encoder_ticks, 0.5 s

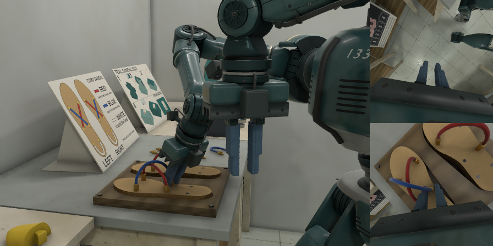R joints 106 28 -122 115 -102 84 -33, 424 -181 46, 21 -38 -90, -87 -49 1, 18. L joints -40 145 47 109 -55 72 137, 416 181 201, -1 1 -100, -99 11 1, 18. Torso joints 349. Base. Camera 649 640 375, -29 -93 -21, -95 30 0
3255,2371,659,3357,889,3003,1674,18,1588,3694,2580,3291,1422,2868,3601,18,349,0,0,2048

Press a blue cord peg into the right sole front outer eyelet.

3305,2399,710,3426,982,3011,1696,18,1588,3695,2580,3292,1422,2868,3602,18,349,0,0,2048
